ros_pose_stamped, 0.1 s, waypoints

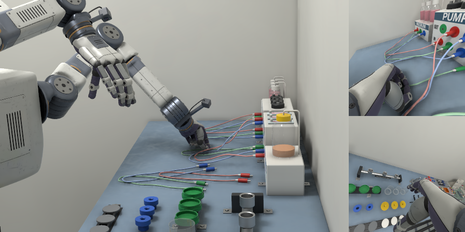R 444 76 345, 0 0 -100, 100 0 0, 96, tips 15 -12 123, 21 106 124, 4 106 125, -13 107 122, -28 104 102. L 216 736 -4, 36 22 -91, 53 -85 0, 0, tips 18 -38 106, 19 -52 107, 7 -43 69, -10 -40 61, -21 -40 55. Base. Camera 1346 -791 614, -62 74 -25, 77 63 -5
right_pose: {position: {x: 0.4445, y: 0.0761, z: 0.3449}, orientation: {x: -0.707, y: -0.707, z: 0.000, w: 0.000}}
right_gripper: {position: 0.0960}
right_thumb: {thumb_x: 0.0149, thumb_y: -0.0120, thumb_z: 0.1231}
right_index: {index_x: 0.0211, index_y: 0.1056, index_z: 0.1242}
right_middle: {middle_x: 0.0039, middle_y: 0.1063, middle_z: 0.1253}
right_ring: {ring_x: -0.0125, ring_y: 0.1067, ring_z: 0.1216}
right_little: {little_x: -0.0281, little_y: 0.1044, little_z: 0.1022}
left_pose: {position: {x: 0.2161, y: 0.7362, z: -0.0043}, orientation: {x: -0.939, y: -0.267, z: -0.209, w: 0.059}}
left_gripper: {position: 0.0000}
left_thumb: {thumb_x: 0.0178, thumb_y: -0.0382, thumb_z: 0.1057}
left_index: {index_x: 0.0192, index_y: -0.0515, index_z: 0.1072}
left_middle: {middle_x: 0.0065, middle_y: -0.0435, middle_z: 0.0690}
left_ring: {ring_x: -0.0097, ring_y: -0.0404, ring_z: 0.0613}
left_little: {little_x: -0.0207, little_y: -0.0398, little_z: 0.0549}
base: {forward: 0.0000, left: 0.0000, turn_left: 0.000}

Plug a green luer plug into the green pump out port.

right_pose: {position: {x: 0.4446, y: 0.0767, z: 0.3448}, orientation: {x: -0.707, y: -0.707, z: 0.000, w: 0.000}}
left_pose: {position: {x: 0.2159, y: 0.7369, z: -0.0054}, orientation: {x: -0.937, y: -0.271, z: -0.212, w: 0.056}}
left_thumb: {thumb_x: 0.0189, thumb_y: -0.0487, thumb_z: 0.1003}
left_index: {index_x: 0.0213, index_y: -0.0415, index_z: 0.1009}
left_middle: {middle_x: 0.0065, middle_y: -0.0434, middle_z: 0.0670}
left_ring: {ring_x: -0.0097, ring_y: -0.0404, ring_z: 0.0593}
left_little: {little_x: -0.0202, little_y: -0.0401, little_z: 0.0542}
